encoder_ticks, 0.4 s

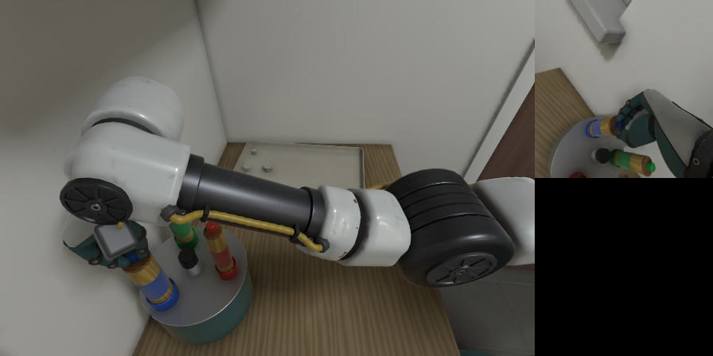R joints 86 15 40 1 -83 -10, 721 -412 1007, -5 -13 -99, 99 -11 -4, 9, tips 14 32 125, 24 55 125, 6 56 125, -10 43 56, -22 42 51. Torso joints 239. Base. Camera 563 -146 1325, -15 -73 -67, -96 28 -9
3024,2214,2503,2058,1104,1940,9,14,32,125,24,55,125,6,56,125,-10,43,56,-22,42,51,239,0,0,2048

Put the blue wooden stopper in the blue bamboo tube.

3039,2213,2501,2055,1091,1937,27,14,26,125,24,69,125,6,67,125,-10,42,59,-22,41,54,239,0,0,2048
